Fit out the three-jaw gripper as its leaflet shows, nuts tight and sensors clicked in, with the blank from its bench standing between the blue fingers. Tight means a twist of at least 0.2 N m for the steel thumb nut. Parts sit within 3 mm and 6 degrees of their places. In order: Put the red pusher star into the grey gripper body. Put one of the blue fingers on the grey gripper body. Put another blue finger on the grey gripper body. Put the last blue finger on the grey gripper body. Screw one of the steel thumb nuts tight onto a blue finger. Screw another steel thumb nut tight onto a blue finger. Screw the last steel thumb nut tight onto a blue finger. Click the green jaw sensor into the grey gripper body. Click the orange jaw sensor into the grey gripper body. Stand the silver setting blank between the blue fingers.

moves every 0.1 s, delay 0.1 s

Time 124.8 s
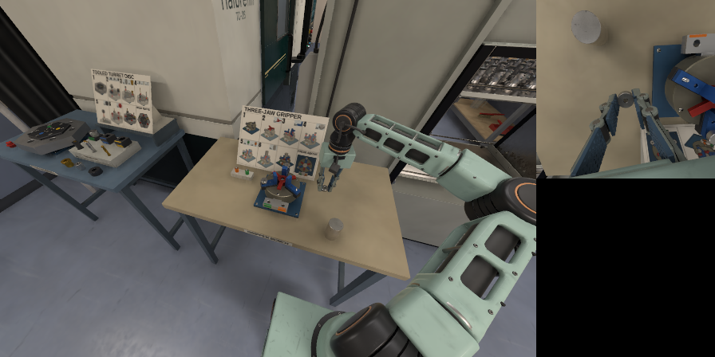C547 R554632368501600501400501509026e612572303 E517547

R448485503500461500500e472497531
R458493503500469500500
R471501502500478501500
R486506501500488501500
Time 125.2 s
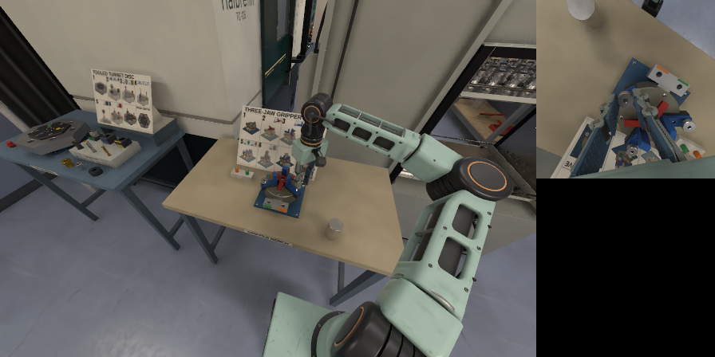C547 R530627370501600500413500450026e600572316 E517547

R495508500
hold
hold
R500500500
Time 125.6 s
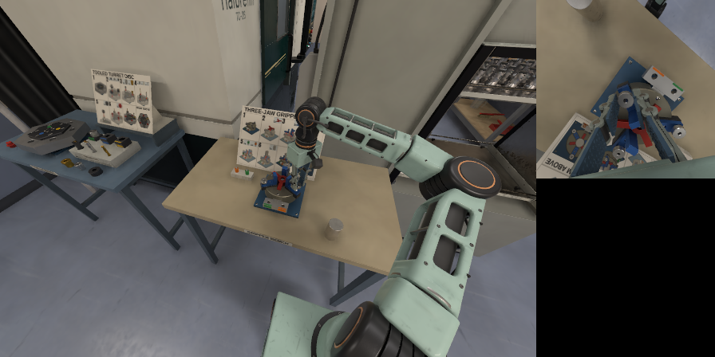C547 R527629370500600500417500444026e598573318 E517547

hold
hold
R500502501
R500504502
R500507502
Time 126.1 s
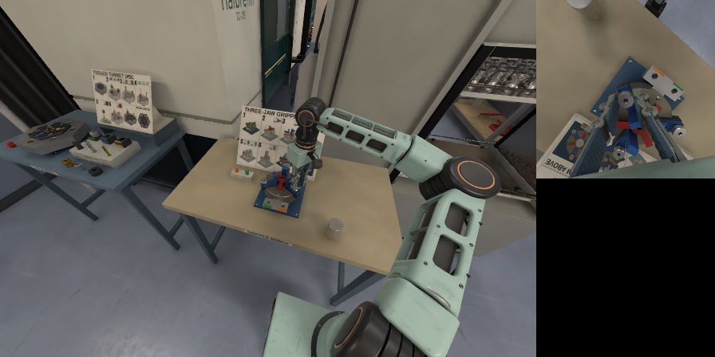C547 R527630370500600500417500445026e598573318 E517547

R500510501
R500510500
R500507500501504500500
R500503500501524500500e501500499
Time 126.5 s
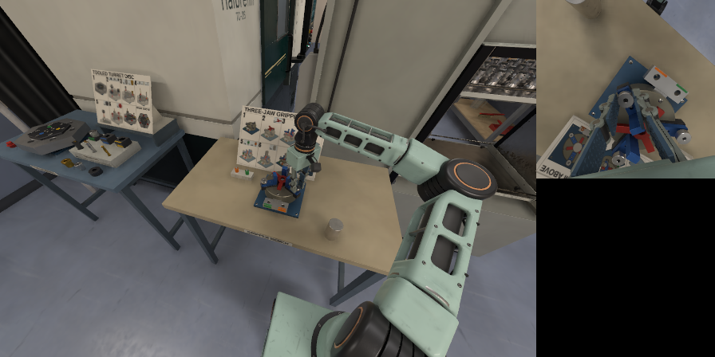C547 R527634370500600500416500445026e598575319 E517547

R500503500500547500500
R500503500500557500500
R500503500500559500500e499489497
R500503500500560500500
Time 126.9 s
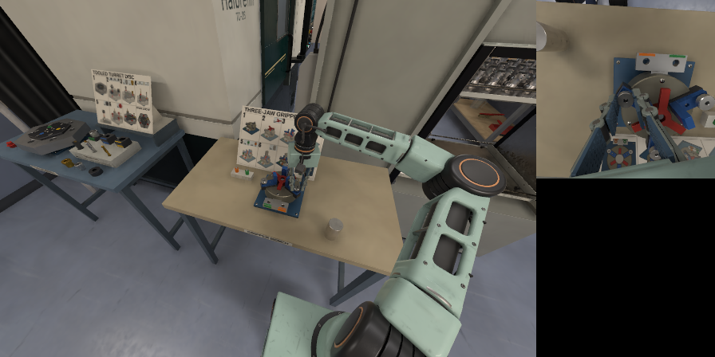C547 R527634370500600501400500499025e598572318 E517547

R500503500500559500500e499489497
R500503500500560500500
R501503500500559500500
R501503500500559500500e497486496
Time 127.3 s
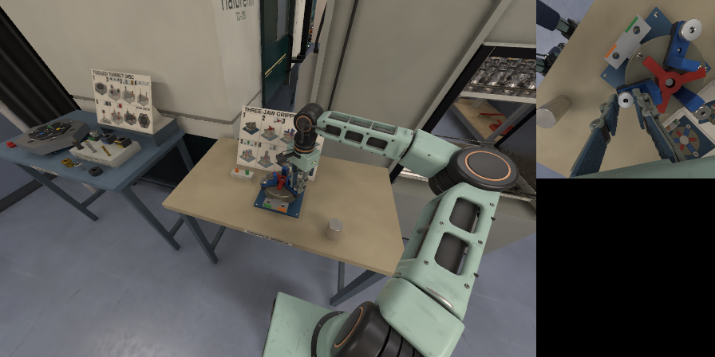C547 R527634370500600501438500578025e597566317 E517547

R501503500500559500500
R500503499500560500500e496486496
R500503499500560500500
R500503499500560500500
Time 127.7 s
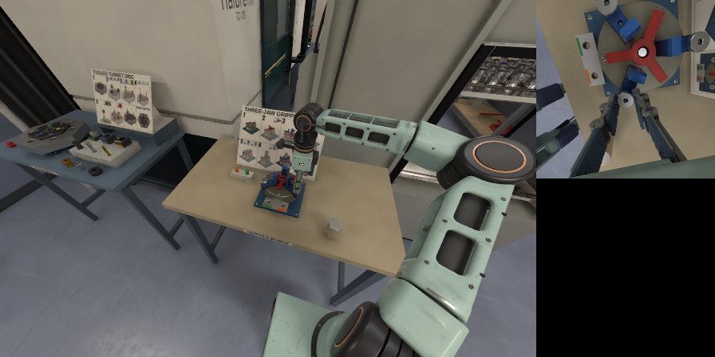C547 R527633370500600500532500595025e595559315 E517547

R500503499500560500500e494483495
R500503499500559500500
R500503499500560500500
R500503499499560500500e490482495
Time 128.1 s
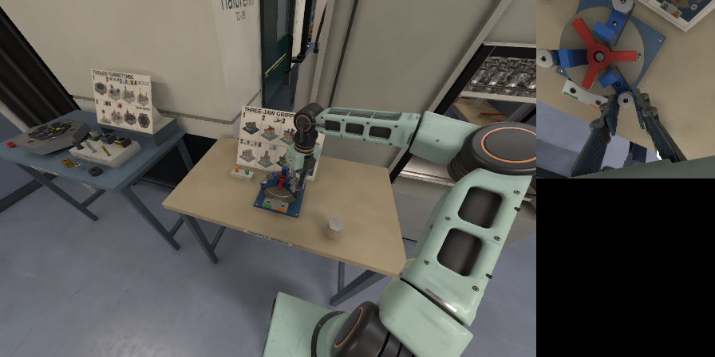C547 R527634371500600500590500544025e592551312 E517547

R500503499499560500500
R500503499499560500500
R500503499500559500500e487482495
R500503499500559500500
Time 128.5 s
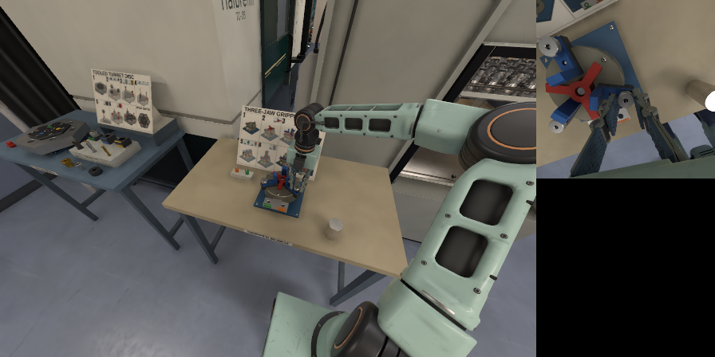C547 R527634371499600500590501457025e587542310 E517547

R500503499499560500500
R500503499499560500500e482482495
R500503499499556499500
R500503499499535499500
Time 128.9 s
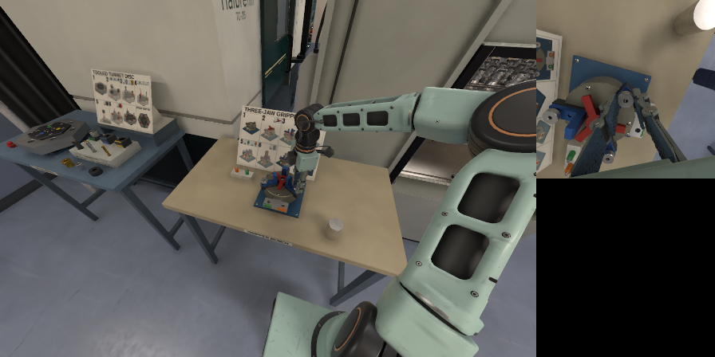C547 R527634371499600501512501401025e581534307 E517547

R500503499500513500500
hold
hold
R500500500499500499510
